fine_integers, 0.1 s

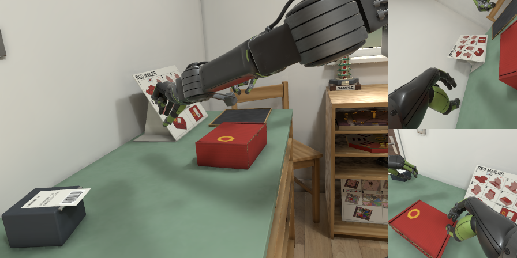R 504 -113 968, 3 46 -89, 99 11 9, 13, tips 16 33 123, 23 61 124, 6 61 124, -10 40 65, -21 39 59. L 647 190 953, 62 -20 -76, -40 75 -53, 29, tips 15 -25 124, 24 -69 125, 6 -69 125, -9 -40 66, -21 -39 60. Base. Camera 244 954 1132, 38 -89 -25, -93 -37 -10
50359,-11298,96802,-18443,-21062,-5498,1262,1557,3330,12281,2324,6105,12408,637,6078,12400,-966,4001,6497,-2124,3912,5913,64709,18981,95304,-7743,23852,-5413,2899,1498,-2502,12400,2352,-6857,12516,641,-6944,12494,-947,-4034,6619,-2112,-3904,6006,0,0,0

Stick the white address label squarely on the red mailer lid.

53040,-13702,97833,-17297,-20660,-4723,2045,1457,2930,12381,2323,6476,12510,637,6478,12500,-967,4028,6570,-2121,3914,5984,64958,22575,95343,-9440,22610,-5861,2949,1512,-2469,12384,2350,-6885,12521,640,-6935,12475,-949,-4040,6633,-2039,-3902,5934,4,4,0
